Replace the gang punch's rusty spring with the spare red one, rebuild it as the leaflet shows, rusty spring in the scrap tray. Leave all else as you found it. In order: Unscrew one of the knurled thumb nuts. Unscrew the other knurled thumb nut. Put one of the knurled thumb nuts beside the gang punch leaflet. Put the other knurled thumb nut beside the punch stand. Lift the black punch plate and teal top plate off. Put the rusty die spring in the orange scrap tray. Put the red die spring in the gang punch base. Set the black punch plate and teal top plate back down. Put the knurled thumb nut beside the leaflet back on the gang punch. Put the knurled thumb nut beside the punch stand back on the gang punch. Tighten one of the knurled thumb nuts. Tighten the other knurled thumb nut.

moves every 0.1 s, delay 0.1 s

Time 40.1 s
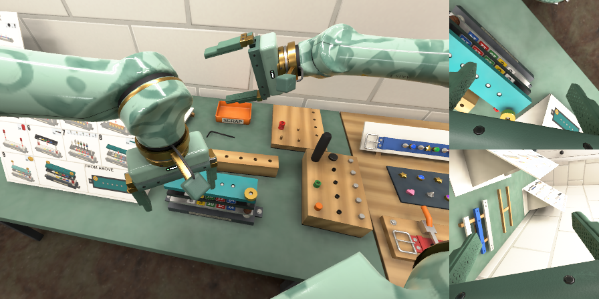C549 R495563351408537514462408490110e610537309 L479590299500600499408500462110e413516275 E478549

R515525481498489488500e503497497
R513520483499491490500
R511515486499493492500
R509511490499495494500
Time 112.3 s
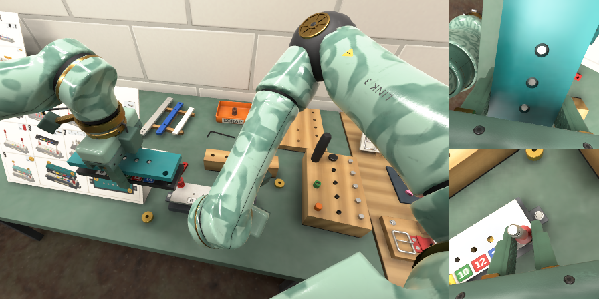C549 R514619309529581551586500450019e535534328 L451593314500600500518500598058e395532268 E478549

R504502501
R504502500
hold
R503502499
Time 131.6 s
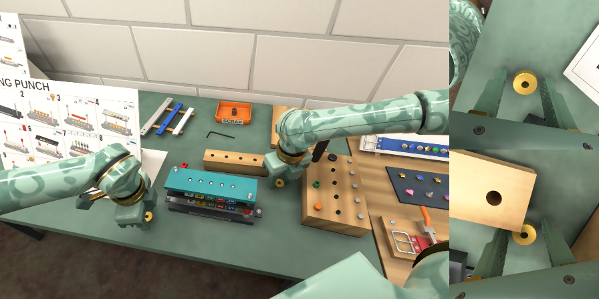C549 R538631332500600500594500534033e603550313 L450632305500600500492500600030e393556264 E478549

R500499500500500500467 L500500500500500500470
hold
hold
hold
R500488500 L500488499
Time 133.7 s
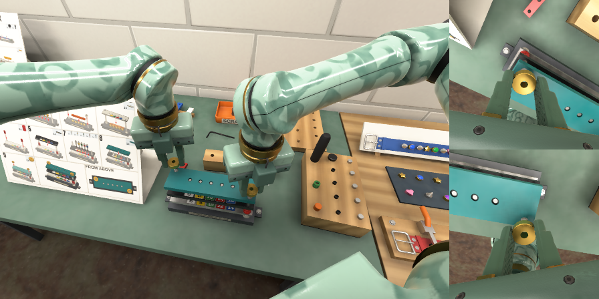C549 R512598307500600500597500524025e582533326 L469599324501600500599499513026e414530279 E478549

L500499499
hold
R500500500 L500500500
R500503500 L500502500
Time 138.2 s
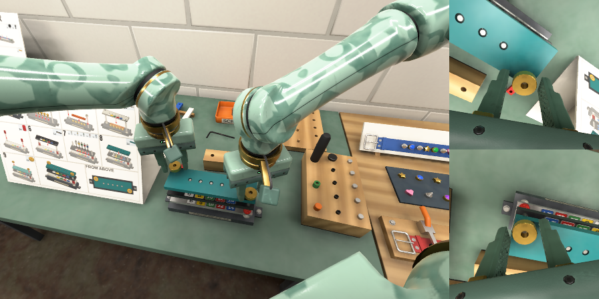C549 R513603307500600500406500467036e577518325 L469603324500600500403500478036e418524279 E478549

R500500499501445501500 L500500500500444500500
R500500499501442501500 L500500499500441499500
R500500499501440500500 L500500499500441499500
R500499499500440500500 L500500500500440500500
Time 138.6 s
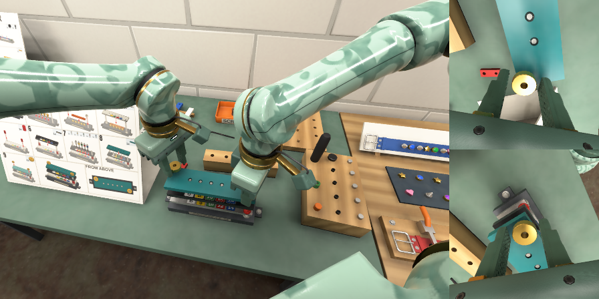C549 R513603307500600500460500408036e579523325 L470603324501600500451500413036e417525279 E478549

R500499499500440501500 L500499500500440500500
R500500500500441501500 L500499499500441500500
R500500500501441501500 L500500499500441500500
R500500499501441501500 L500500500500440500500
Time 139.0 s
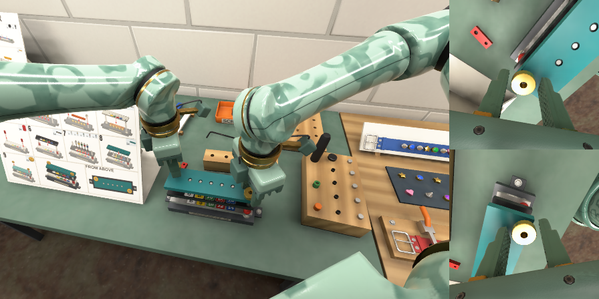C549 R513603307500600500547500412036e581528326 L469603324500600500537500407036e416527279 E478549

R500500499501440501500 L500500500500440500500
R500500499501440500500 L500500500500441500500
R500499499501441500500 L500500499500441500500
R499499499500444501464 L500499499500444500464
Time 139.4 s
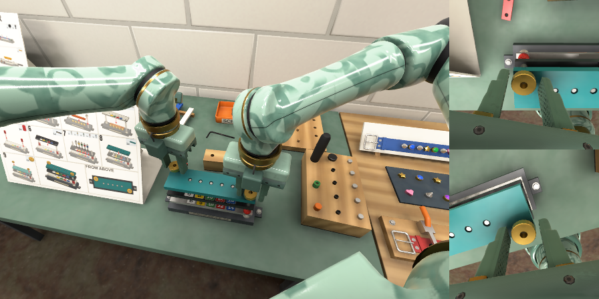C549 R513603307500600501598500482036e581533326 L469603324500600499596499471036e416529279 E478549

R500500500500465501500 L500499499500465500500
hold
hold
R500500500500505500500 L500500500500504501500
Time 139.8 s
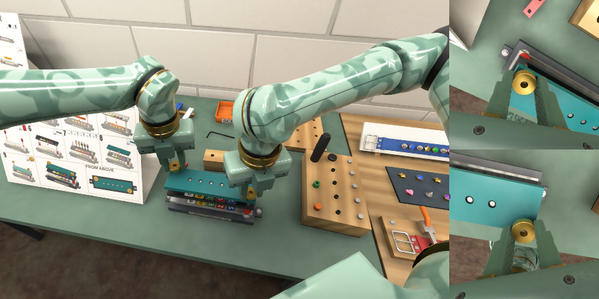C549 R513602307500600500597500525025e582536326 L469603324501600500599500513026e415531279 E478549

R500500500500525500500 L500500500500525501500
R500500500500547500500 L500500500500547500500
R500500501500558499500 L500500500500557500500
R500500501500560499500 L500500500500560500500
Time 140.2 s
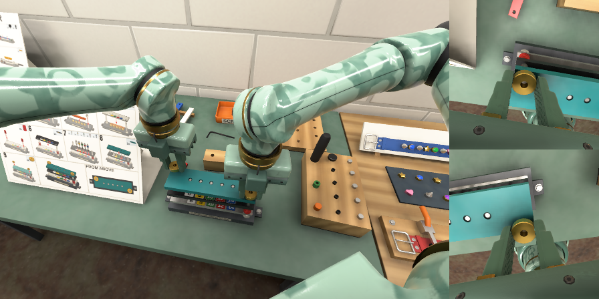C549 R513602307499600500597501477025e582535326 L469603324500600500594500467026e416530279 E478549

R501500501500559499500 L500499500500560500500
R501500500499560499500 L500499500500560500500
R501500500499560499500 L500499500500559500500
R501500500499560498500 L500499500500560500500
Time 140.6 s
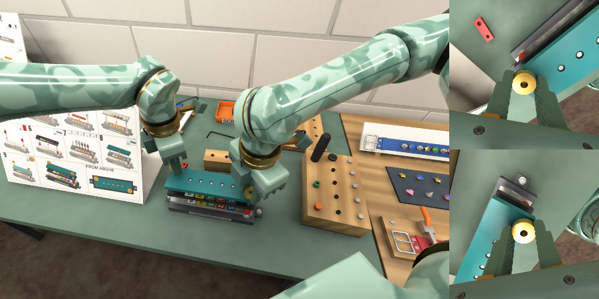C549 R512602307499600501532501405025e581528326 L469603324500600500522500402026e417527279 E478549

R501500500499559498500 L500499500500559500500
R502500500499560499500 L500499500500560500500
R502500500499560499500 L500499500500560500500
R502500499498560499500 L500499500500560500500
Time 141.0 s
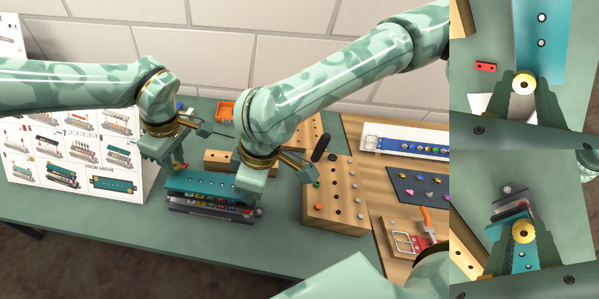C549 R513603307499600501457501410025e579524325 L469603324500600500447500415026e418525279 E478549

R502500499498560499500 L500499500500560500500
R501500499498555499511 L500499500500555500510
R501500499499533499500 L500499500500533500509
R501500499499506500500 L500499499500506500500
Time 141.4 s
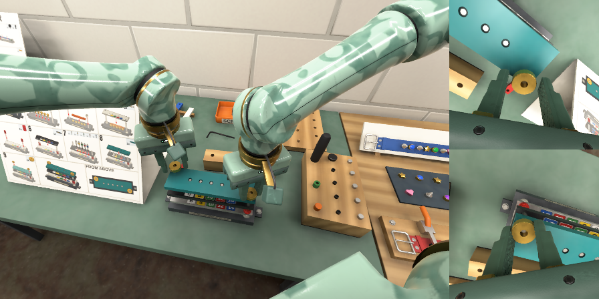C549 R513603307500600501404500471036e577519325 L469603325500600500402500482036e418524279 E478549

R500500499500476500500 L500500499500476500500
R500500499500455500500 L500500500500455500500
R500500499500445501500 L500500500500445500500
R500499500500441501500 L501499499500441500500
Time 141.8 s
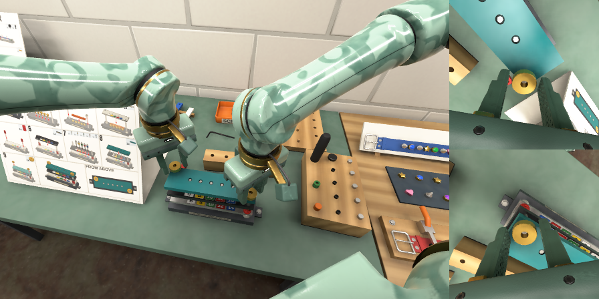C549 R513603307500600500425500434036e578520325 L469603325500600500418500443035e418524279 E478549

R500499500501440501500 L501499499500440500500
R500500499501441501500 L500499499501441500500
R500500499500441500500 L500500499501441500500
R500500499500440500500 L500500499500440500500e496509500
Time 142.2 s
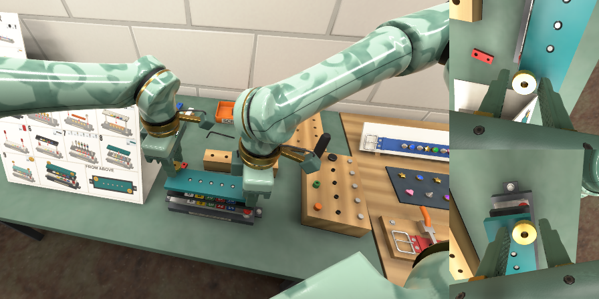C549 R513603307500600500505500400036e580526326 L469603324500600500494500400035e417525279 E478549

R500500500501441501500 L500500500500441500500
R500500500501440501500 L500500500500440500500
R500500499501440501500 L500500499500440500500
R500499499500440501500 L500500499500440500500
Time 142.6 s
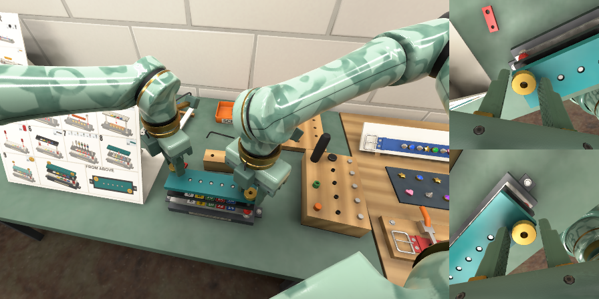C549 R513603307500600500581500441036e581531326 L469603324500600499574500433035e416529279 E478549

R500499499500441501500 L500499500501440500500
R500500499500444501464 L500499500501444500464
R500500499501465500500 L500500499500465500500
R500500500501488500500 L501500499500488500500
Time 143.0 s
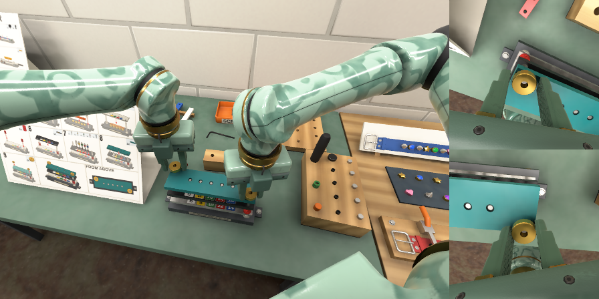C549 R513603307500600500598500520027e582536326 L469603324500600500600500509027e415531279 E478549

hold
R500500500500504500500 L500500499500505500500
R500500500500525500500 L500500499500525500500
R500500500500548500500 L500500499500547500500
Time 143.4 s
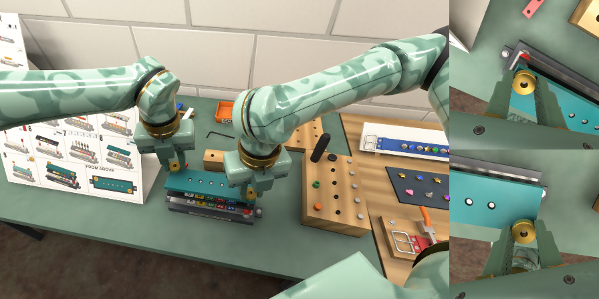C549 R513603307500600500600500510026e582536326 L469603324500600500600500498026e415531279 E478549

R500500500500558499500 L500500499500558500500
R500500500500559499500 L500500499500560500500
R500500500499560499500 L500500499500559501500
R501500500499559499500 L500500499500559501500
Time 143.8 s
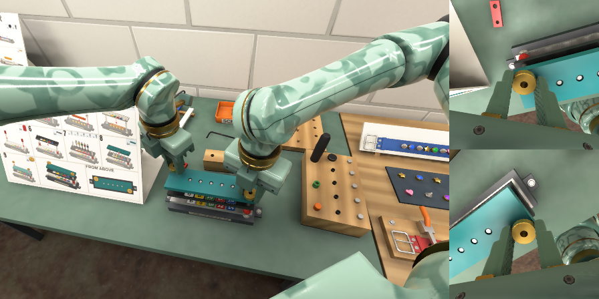C549 R512603307500600501578501437026e581532326 L469603324500600500570500429026e416529279 E478549

R501500500499559499500 L500499499499559501500
R501500500499560499500 L500499500499560501500
R501500500499559499500 L500499500500559500500
R501500500499560499500 L500499500500560500500
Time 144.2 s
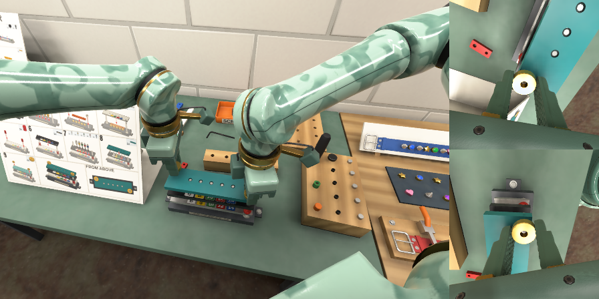C549 R513603307499600501499501400026e580527326 L469603324500600500488500401026e417526279 E478549

R501500500499560499500 L500499500500560500500
R501500499499559499500 L500499500500560500500
R501500499499559499500 L500499500500559500500
R501500499499555499500 L500499500500555501500
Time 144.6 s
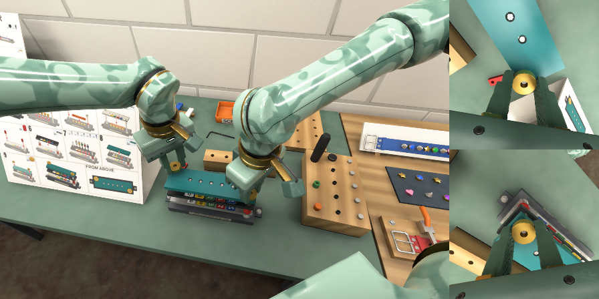C549 R513603307500600501421500438026e578522325 L469603324500600500415500448026e418525279 E478549

R501500499500534499500 L500499499500534500500
R501500500500513500500 L500499499500513500500
hold
hold
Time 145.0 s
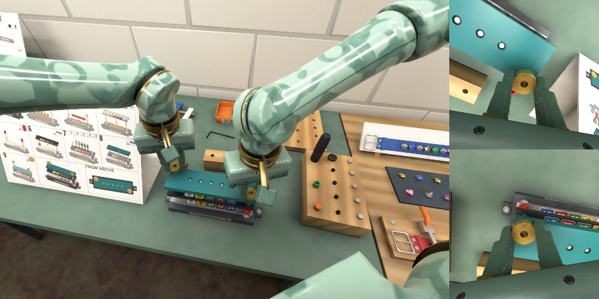C549 R513603307500600500403500476025e577519325 L469603324500600500401500487025e418524279 E478549

R501500500500497500511 L500499499500497500511
R501500500500492500500 L500499499500492500500
R500500500500474500500 L500499500500474500500
R500499499501455501500 L500499500500455500500
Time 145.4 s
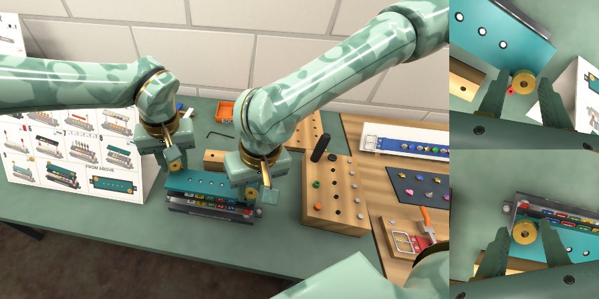C549 R513603307500600500409500459036e577520325 L469603325500600500405500470036e418524279 E478549

R500499499501445501500 L500500499500445500500
R500500499500441501500 L501500499500442500500
R500500500500440500500 L500500499500440500500
R500500500501441501500 L500500500500440500500
